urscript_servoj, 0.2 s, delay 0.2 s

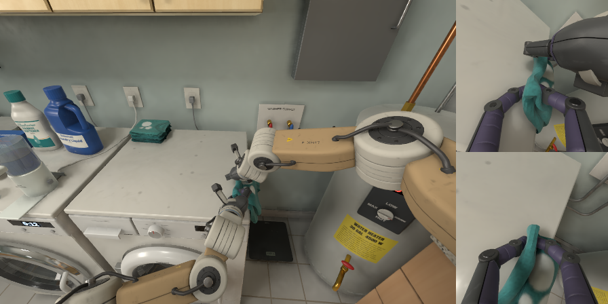R joints 97 1 -116 69 -47 -25 -134, 614 -67 33, 69 8 -72, 30 -94 18, 3, tips 0 -11 145, 0 8 145. L joints 40 -7 -78 82 51 -61 149, 519 -57 28, 87 -21 -45, 12 -80 59, 3, tips 0 12 145, 0 -8 145. Torso joints 457. Base. Head -3 36. Camera 114 -5 493, 81 -4 -59, -5 -100 0
servoj([1.7008, 0.0136, -2.0245, 1.2066, -0.8244, -0.4393, -2.3405]) # right
rq_move(249) # right
set_thumb([0.000, -0.011, 0.145]) # right
set_index([0.000, 0.008, 0.145]) # right
servoj([0.6955, -0.1260, -1.3539, 1.4290, 0.8934, -1.0622, 2.6035]) # left
rq_move(250) # left
set_thumb([0.000, 0.012, 0.145]) # left
set_index([0.000, -0.008, 0.145]) # left
set_torso([0.457])
set_base([0.000, 0.000, 0.0000])
set_head([-0.0500, 0.6206])

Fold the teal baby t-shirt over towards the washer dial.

servoj([1.6872, -0.0757, -2.0338, 1.1056, -0.8373, -0.4195, -2.3698]) # right
rq_move(255) # right
set_thumb([0.000, 0.005, 0.137]) # right
set_index([0.000, -0.015, 0.132]) # right
servoj([0.6656, -0.0933, -1.3115, 1.4807, 0.9264, -1.0596, 2.5843]) # left
rq_move(255) # left
set_thumb([0.000, -0.004, 0.137]) # left
set_index([0.000, 0.015, 0.132]) # left
